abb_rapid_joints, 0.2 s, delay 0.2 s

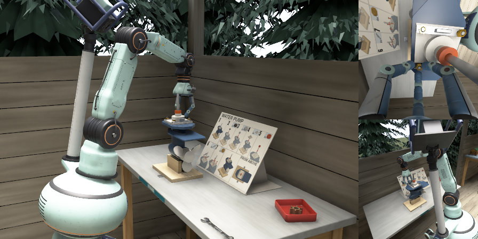R joints -22 4 96 -7 76 -129, 384 132 997, -9 -9 -99, -89 46 4, 18, tips 0 -17 147, 13 10 146, -15 9 147. Torso joints 141. Base. Camera -430 -1376 1313, 46 87 -20, 88 -47 0
MoveAbsJ [-21.8,4.4,96.3,-7.1,75.5,-128.7], vmax, fine, tool0;
g_MoveTo 18.2;
Set_thumb [0.0,-17.5,146.6];
Set_index [12.7,9.6,145.6];
Set_middle [-15.4,9.1,146.6];
Set_torso [140.5];
Set_base [0.0,0.0,0.0];

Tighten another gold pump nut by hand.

MoveAbsJ [-21.7,4.4,96.6,-7.1,75.1,-128.7], vmax, fine, tool0;
g_MoveTo 12.2;
Set_thumb [0.0,-11.5,146.6];
Set_index [16.7,8.6,146.6];
Set_middle [-11.4,6.1,146.6];
Set_base [0.1,0.0,0.0];
